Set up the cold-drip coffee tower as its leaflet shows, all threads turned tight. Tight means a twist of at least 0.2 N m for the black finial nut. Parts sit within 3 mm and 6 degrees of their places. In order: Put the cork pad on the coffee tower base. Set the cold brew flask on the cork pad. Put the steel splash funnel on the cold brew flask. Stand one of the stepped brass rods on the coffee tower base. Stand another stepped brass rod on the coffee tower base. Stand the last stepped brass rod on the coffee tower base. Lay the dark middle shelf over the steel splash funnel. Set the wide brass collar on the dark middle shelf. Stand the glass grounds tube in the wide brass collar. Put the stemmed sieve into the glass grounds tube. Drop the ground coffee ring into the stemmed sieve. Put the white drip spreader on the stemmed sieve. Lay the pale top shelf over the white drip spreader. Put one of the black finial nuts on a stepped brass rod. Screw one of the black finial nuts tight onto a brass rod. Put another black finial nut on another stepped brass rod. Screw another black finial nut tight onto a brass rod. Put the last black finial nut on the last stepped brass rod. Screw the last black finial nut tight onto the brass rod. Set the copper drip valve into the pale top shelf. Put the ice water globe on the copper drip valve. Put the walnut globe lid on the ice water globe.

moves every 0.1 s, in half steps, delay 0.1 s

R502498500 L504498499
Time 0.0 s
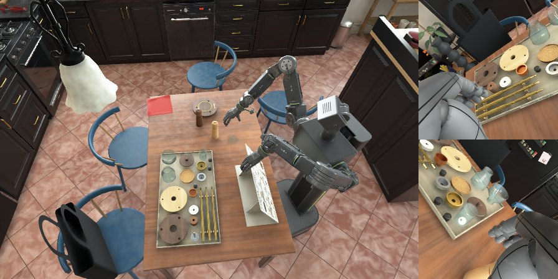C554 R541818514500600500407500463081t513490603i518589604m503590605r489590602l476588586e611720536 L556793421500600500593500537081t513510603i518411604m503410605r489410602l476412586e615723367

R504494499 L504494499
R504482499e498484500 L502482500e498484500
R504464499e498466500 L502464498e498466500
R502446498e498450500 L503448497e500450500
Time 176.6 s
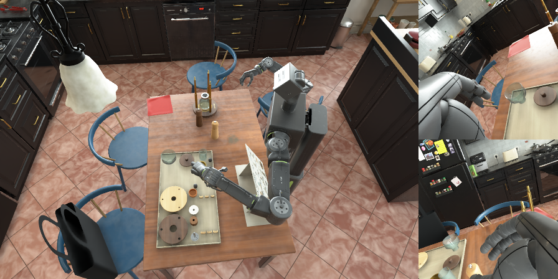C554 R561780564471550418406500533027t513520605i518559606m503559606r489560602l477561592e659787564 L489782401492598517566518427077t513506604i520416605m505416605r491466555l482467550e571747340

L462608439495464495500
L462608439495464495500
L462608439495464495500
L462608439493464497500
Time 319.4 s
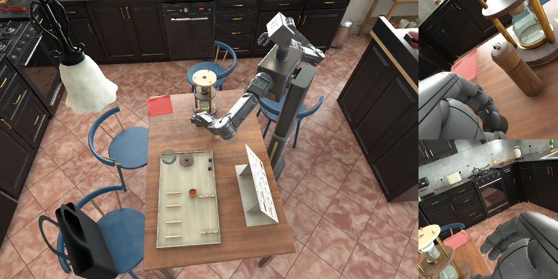C554 R597767656447550432421500562027t513520605i518559606m503559606r489560602l477561592e690774625 L482835525500600500548500412018t513477604i520445605m505446605r492465547l482465543e523751450

hold
hold
hold
hold
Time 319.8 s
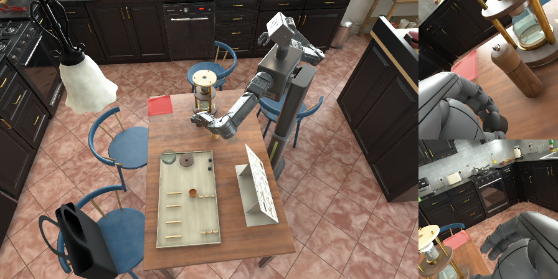C554 R597767657447550432421500562027t513520605i518559606m503559606r489560602l477561592e690774625 L482835525500600500548500412018t513477604i520445605m505446605r492465547l482465543e523751450

hold
L502476500508502504500
L502452498516506508500
L504436498522508512500
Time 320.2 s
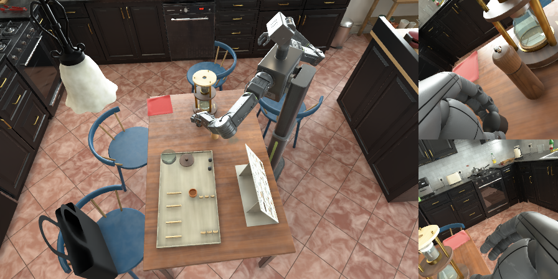C554 R597767657447550432421500562027t513520605i518559606m503559606r489560602l477561592e690774625 L482833526499600503548503412018t513477604i520445605m505446605r492465547l482465543e523750450

L506434500526508512500
L506432504528508514500e496416504
L506426514532508516500e484408516
L510422528536510518500e478414526
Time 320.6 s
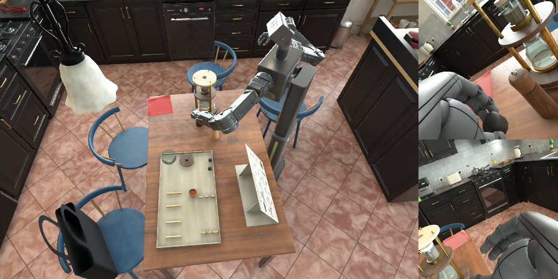C554 R597767657447550432421500562027t513520605i518559606m503559606r489560602l477561592e690774625 L482821526492598518543520412018t513477604i520445605m505446605r492465547l482465543e523737449

L514420548538514516500e486438518
L516422560540514516500e494478510
L518428576542516516500
L521436586540514514500
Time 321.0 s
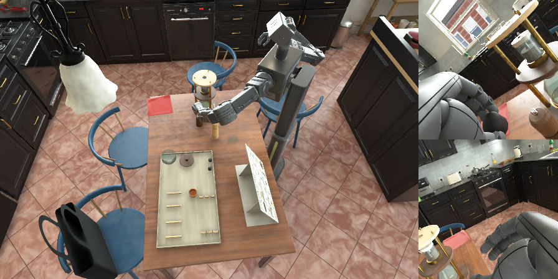C554 R597767657447550432421500562027t513520605i518559606m503559606r489560602l477561592e690774625 L484808535485590540533543416018t513477604i520445605m505446605r492465547l482465543e521725452

L521446592528514510500
L523452592516514504500
L519458582506512500500
L512466566502508500500
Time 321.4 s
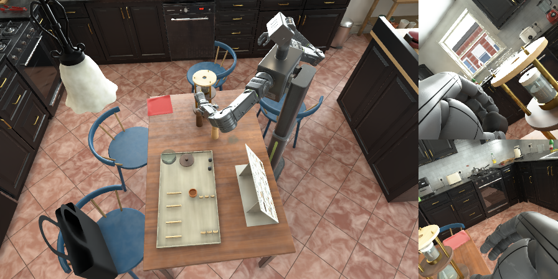C554 R597767657447550432421500562027t513520605i518559606m503559606r489560602l477561592e690774625 L488798551485582555523557421018t513477604i520445605m505446605r492465547l482465543e522736450

L506472554
L506476548502506502500
L506478544500506500500e470506524
L506476544500508500500e468496526
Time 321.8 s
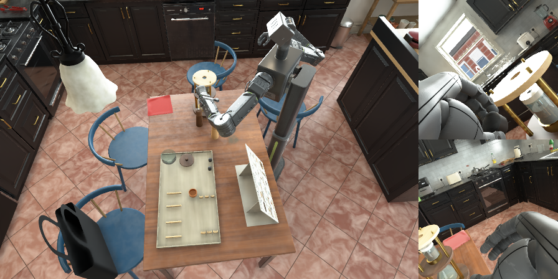C554 R597767657447550432421500562027t513520605i518559606m503559606r489560602l477561592e690774625 L490794561487582556521557421018t513477604i520445605m505446605r492465547l482465543e522747451

L510466562500510500500e458498536
L517456586500512500500e446508554
L521446608500514500500e434510572
L523442616500514500500
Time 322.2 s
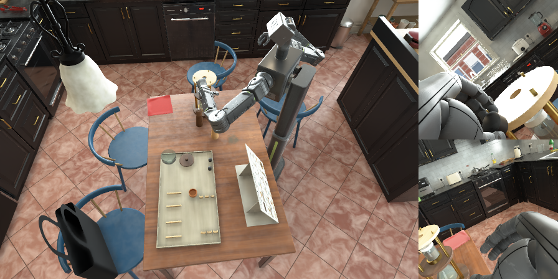C554 R597767657447550432421500562027t513520605i518559606m503559606r489560602l477561592e690774625 L492788573490582556516557420018t513477604i520445605m505446605r492465547l482465543e515747457

L521442618490516498500
L521442616476516498500t502489497i499505499r500499500
L521442614464516498500
L521444610458514498500
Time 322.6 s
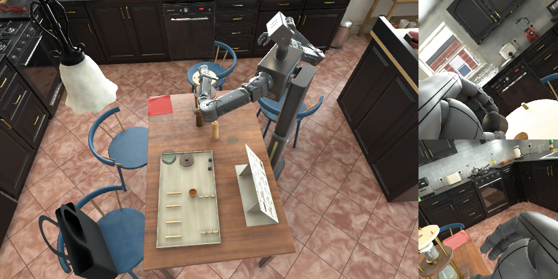C554 R597767657447550432421500562027t513520605i518559606m503559606r489560602l477561592e690774625 L495778593497587550509550414018t513477604i520445605m505446605r492464547l482465543e502746474

L521458600456514498500
L519478586456514498500
L516504566458514498500
L512524550460512500500
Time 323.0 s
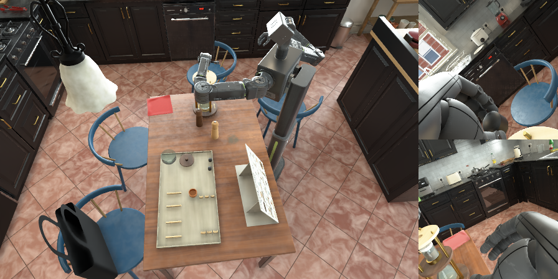C554 R597767657447550432421500562027t513520605i518559606m503559606r489560602l477561592e690774625 L499773610501597525502525403018t514476604i520445605m505446605r492464547l482465543e494737499

L508540532464512500500
L504550520468510500500
L502552508478506500500e502504544
L502548502
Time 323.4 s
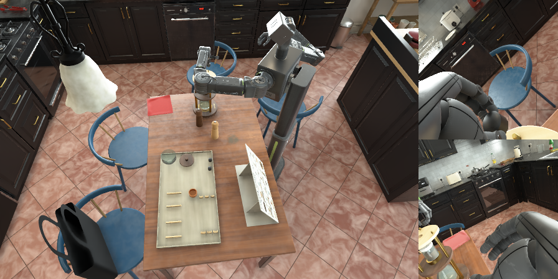C554 R597767657447550432421500562027t513520605i518559606m503559606r489560602l477561592e690774625 L500780615503600503495503400018t514476604i520445605m505446605r492464547l482465543e493735515

L502532496t500490497
L500516496
L500504496500500502500
hold
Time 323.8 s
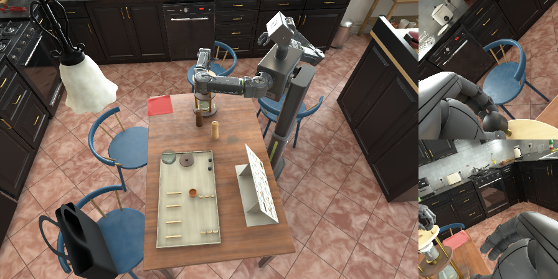C554 R597767657447550432421500562027t513520605i518559606m503559606r489560602l477561592e690774625 L500786615502600500494501400018t514476604i520445605m505446605r492464547l482465543e493736518

hold
hold
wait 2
L502498492
hold
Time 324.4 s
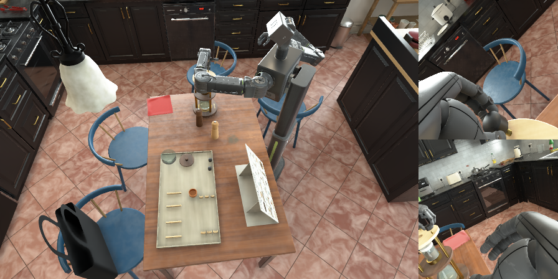C554 R597767657447550432421500562027t513520605i518559606m503559606r489560602l477561592e690774625 L500786616501600500494500400018t514476604i520445605m505446605r492464547l482465543e493736518

hold
hold
hold
L498504498500500498500
L498508498t499490497
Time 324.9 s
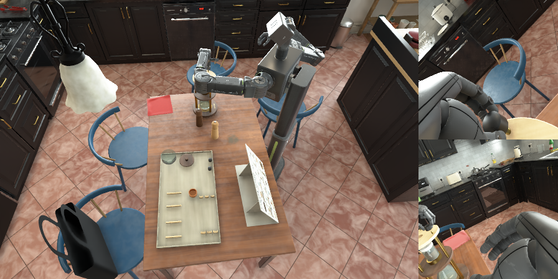C554 R597767657447550432421500562027t513520605i518559606m503559606r489560602l477561592e690774625 L500786615501600500494500400018t514476604i520445605m505446605r492464547l482465543e493736518

L498512500502500496500
L498512500
L498512498
L500512498
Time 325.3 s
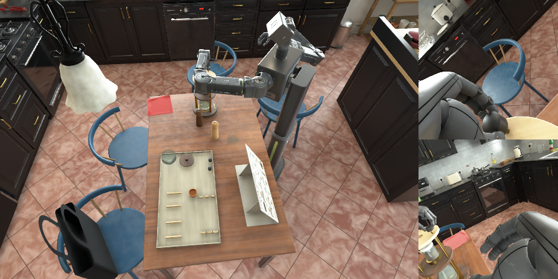C554 R597767657447550432421500562027t513520605i518559606m503559606r489560602l477561592e690774625 L500788615503600501494501400018t512476604i520445605m505446605r492464547l482465543e493737518

L500514498
L500514498
hold
hold
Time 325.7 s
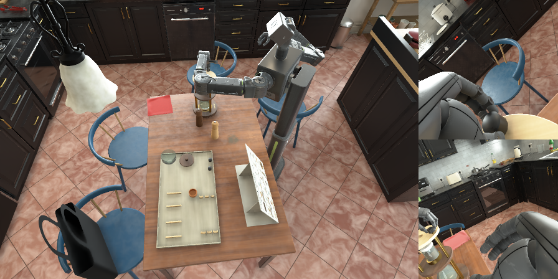C554 R597767657447550432421500562027t513520605i518559606m503559606r489560602l477561592e690774625 L500790616504600501494501400018t512476604i520445605m505446605r492464547l482465543e493739518

hold
L502500498500508504500t502488497i500507498m500506498
L502500500498520508500t502487497
L502500500498550508500
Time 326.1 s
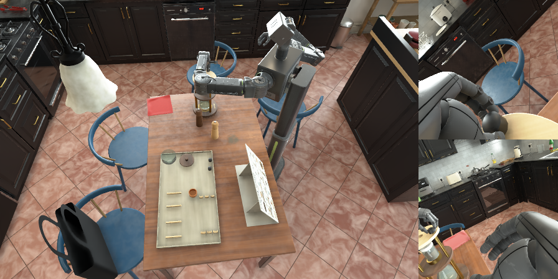C554 R597767657447550432421500562027t513520605i518559606m503559606r489560602l477561592e690774625 L500791616502600501492501400018t513477604i520445605m505446605r492464547l482465543e493739518

L500500500500578504500
L500500498500598500500t500487496
L500500498502606500500
L500502498500610500500e521514582
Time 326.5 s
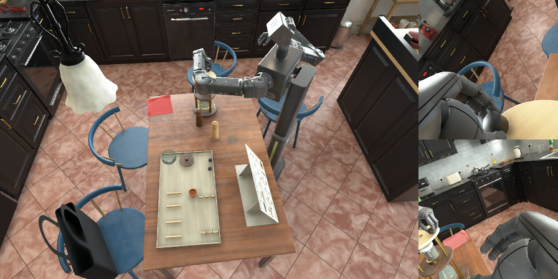C554 R597767657446550432421500562027t513520605i518559606m503559606r489560602l477561592e690774625 L500791616499600499449499414018t514477604i521445605m505447605r492464547l482465543e494743523

L502500498500604498500e525486590
L502500498500574498500
hold
L500500496
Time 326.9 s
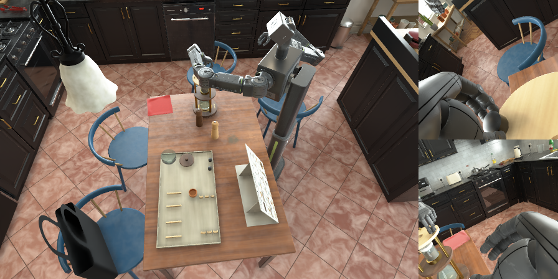C554 R598767657446550432421500562027t513520605i518559606m503559606r489560602l477561592e690774625 L500791616500600500412500453018t514476604i521445605m505447605r492464547l482465543e498743536

hold
hold
hold
L502500498500484500500t500490498i499505499m500504499e494486488
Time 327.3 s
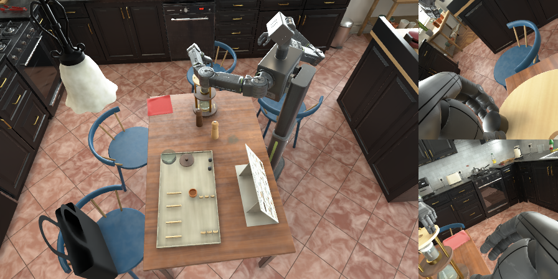C554 R597767657447550432421500562027t513520605i518559606m503559606r489560602l477561592e690774625 L500791616500600500411500455018t514476604i521445605m505447605r492464547l482465543e498743537

L500500498500464500500t500497500i500502500m500501500
L500500496500430502500t500501500i500499500m500499500
L500500494500398502500t501501500i500498500m500499500
L500500494502380502500t501502500i500498500m500498500e482452422
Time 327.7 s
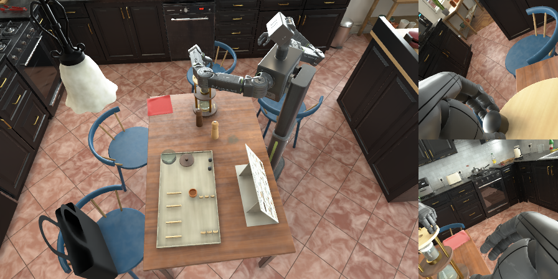C554 R597767657447550432421500562027t513520605i518559606m503559606r489560602l477561592e690774625 L500791616499600499426499433020t513478605i521444605m506446605r492464547l482465543e496741533

L502498496504374500500t501502500i500498500m500498500
L504496498504378498500t501503500i500496500m500496500e502408470
L506496498504384498500e508418494
L506498498502386500500t500502500i499498500m500496500r500500501l500501502e508452510
